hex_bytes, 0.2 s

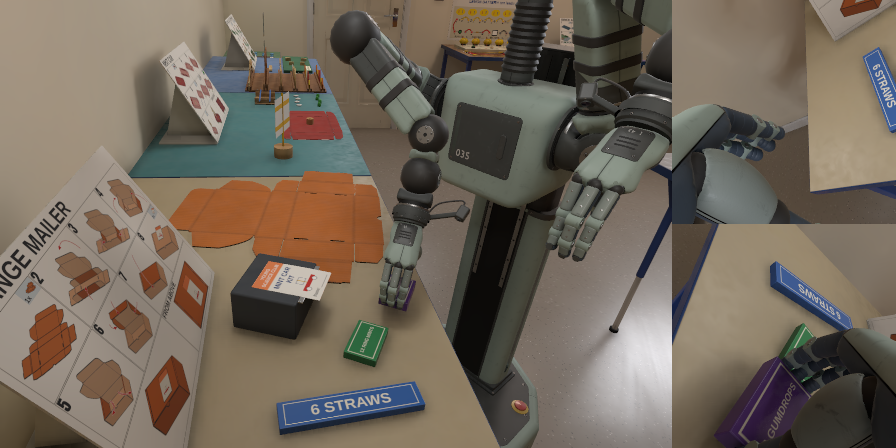R 137 475 603, -1 100 -2, -35 -3 -94, 64, tips 13 2 105, 18 78 106, 4 79 105, -10 79 102. L 282 237 418, 0 100 0, 76 0 65, 81, tips 13 10 103, 18 -89 104, 3 -89 105, -11 -90 102. Base. Camera 1318, 2 50 87, 100 -4 0

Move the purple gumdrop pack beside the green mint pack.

7EC7FE801800800800629800800800800800800800800800800800800800800800800800800000800800800800800800800800800800800800800800800
